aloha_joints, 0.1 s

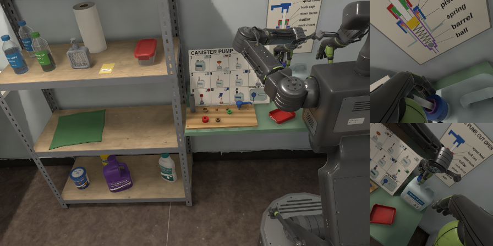R joints 126 15 -79 131 -84 98 -64, 281 3 1078, 0 0 -100, 100 0 0, 96, tips 15 -12 123, 21 106 124, 4 106 125, -13 107 122, -28 104 102. L joints 104 21 -109 93 64 -71 90, 571 65 924, 1 -1 -100, -98 -19 0, 51, tips 15 -14 124, 24 -79 126, 6 -79 125, -10 -40 66, -22 -40 59. Torso joints 360. Base. Camera -793 560 1742, 76 3 -65, -4 -100 -9
[1.822, 0.371, -1.908, 1.615, 1.124, -1.243, 1.564, 0.53, 0.015, -0.014, 0.124, 0.024, -0.079, 0.126, 0.006, -0.079, 0.125, -0.010, -0.040, 0.066, -0.022, -0.040, 0.059, 2.200, 0.261, -1.386, 2.285, -1.465, 1.714, -1.110, 1.00, 0.015, -0.012, 0.123, 0.021, 0.106, 0.124, 0.004, 0.106, 0.125, -0.013, 0.107, 0.122, -0.028, 0.104, 0.102, 0.360, 0.000, 0.000, 0.000]

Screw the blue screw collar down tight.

[1.808, 0.216, -1.906, 1.451, 1.220, -1.511, 1.915, 0.52, 0.015, -0.014, 0.124, 0.024, -0.080, 0.125, 0.006, -0.079, 0.125, -0.010, -0.040, 0.066, -0.022, -0.040, 0.059, 2.199, 0.261, -1.387, 2.287, -1.467, 1.713, -1.107, 1.00, 0.015, -0.012, 0.123, 0.021, 0.106, 0.124, 0.004, 0.106, 0.125, -0.013, 0.107, 0.122, -0.028, 0.104, 0.102, 0.362, 0.000, 0.000, 0.000]
